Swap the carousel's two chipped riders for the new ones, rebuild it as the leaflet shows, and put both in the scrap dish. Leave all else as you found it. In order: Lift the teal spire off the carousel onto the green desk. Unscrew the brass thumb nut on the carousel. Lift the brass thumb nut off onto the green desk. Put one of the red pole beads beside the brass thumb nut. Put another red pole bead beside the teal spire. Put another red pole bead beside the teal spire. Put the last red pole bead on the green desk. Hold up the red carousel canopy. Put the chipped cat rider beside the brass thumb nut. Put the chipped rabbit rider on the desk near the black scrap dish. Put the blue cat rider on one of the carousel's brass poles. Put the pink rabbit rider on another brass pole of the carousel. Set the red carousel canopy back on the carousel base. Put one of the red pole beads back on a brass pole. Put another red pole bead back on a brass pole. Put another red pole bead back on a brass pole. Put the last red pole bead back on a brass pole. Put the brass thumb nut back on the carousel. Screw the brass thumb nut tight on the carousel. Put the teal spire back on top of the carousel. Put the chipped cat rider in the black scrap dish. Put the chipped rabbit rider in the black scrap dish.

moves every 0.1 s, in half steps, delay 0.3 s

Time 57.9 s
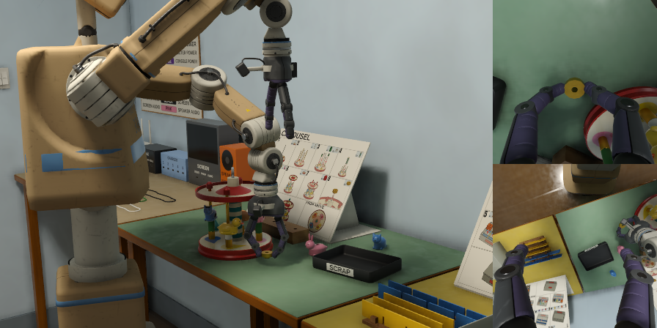C511 R514547611500600500475500597126t500426646i500574647e491475563 L507635670499600500403499525023t500520646i500480647e472531696

hold
hold
hold
hold
L496498502
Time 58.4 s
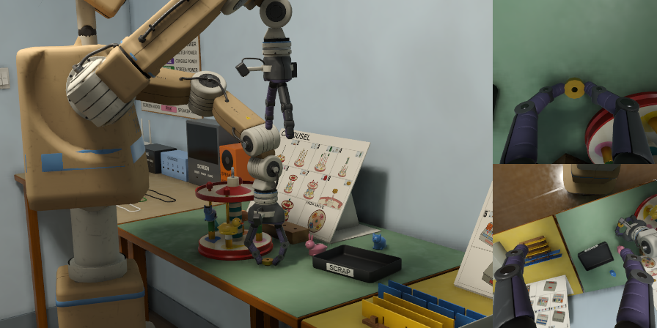C511 R514547611500600500475500597126t500426646i500574647e491475563 L507638670500600500403500526023t500520646i500480647e471535695

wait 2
L496498502t500493498i500509498
Lt500499500i500501500
Lt500502500i500498500
Lt500504500i500496500
Lt500508500i500492500
Lt500509500i500491500
